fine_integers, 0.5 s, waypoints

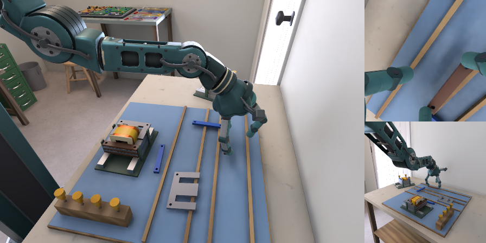R 698 140 66, 26 3 -97, -96 -13 -26, 75, tips 0 -25 147, 49 28 152, -48 28 152. Base. Camera 665 -288 455, -21 74 -64, 97 25 -3
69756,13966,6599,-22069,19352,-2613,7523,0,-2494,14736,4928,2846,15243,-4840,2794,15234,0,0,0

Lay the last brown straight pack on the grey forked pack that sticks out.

69692,14308,13973,-21949,19498,-2636,5984,0,-2450,14687,1642,953,14439,-1557,904,14428,1,0,0
